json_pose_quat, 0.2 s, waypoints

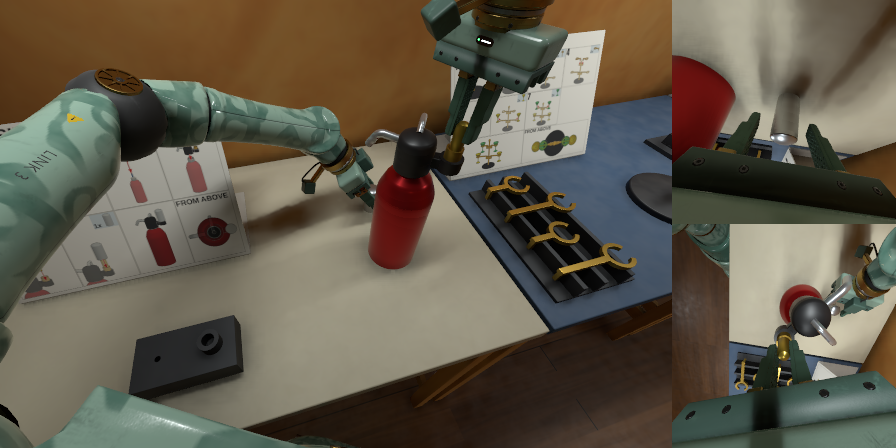R 501 -62 1181, -1 1 -100, 60 80 0, 16. L 616 53 927, 23 -52 -82, 91 41 0, 65. Base. Camera 131 18 1397, 62 15 -77, 24 -97 0
{"right": {"position": [0.501, -0.062, 1.181], "rotation": [0.006, -0.318, -0.948, -0.001], "gripper": 0.016}, "left": {"position": [0.616, 0.053, 0.927], "rotation": [0.249, 0.520, 0.800, -0.164], "gripper": 0.065}, "base": [0.000, 0.000, 0.000]}

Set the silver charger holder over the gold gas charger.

{"right": {"rotation": [0.009, -0.319, -0.948, -0.001], "gripper": 0.000}, "left": {"rotation": [0.252, 0.516, 0.801, -0.167], "gripper": 0.025}}
